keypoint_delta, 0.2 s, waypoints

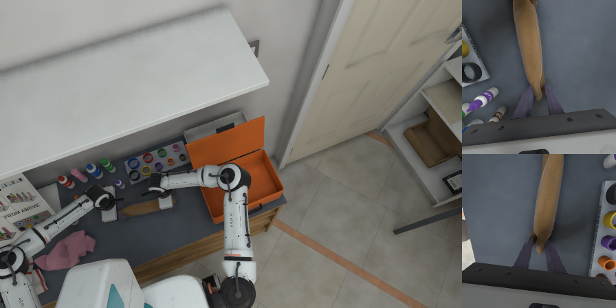R -260 1264 336, 0 100 0, -22 0 97, 30. L -464 1264 288, 0 100 0, 22 0 -97, 29. Base. Camera 1281, 0 91 40, 100 1 0

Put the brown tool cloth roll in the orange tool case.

R501501497501499496499499504 L501501497501499495498499505 B500500500
